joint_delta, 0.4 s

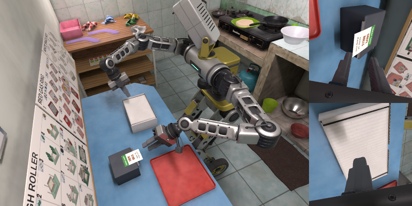R joints 109 15 -108 56 135 -94 130, 505 -61 145, -30 26 -92, -95 -3 30, 0. L joints 96 81 -99 123 -131 42 -37, 514 299 119, 82 -17 -54, 54 -6 84, 30. Torso joints 309. Base. Camera 598 783 832, -20 -70 -68, -93 36 -9

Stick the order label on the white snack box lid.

R500499500499499501500500 L482510498513417494544500 B500500500
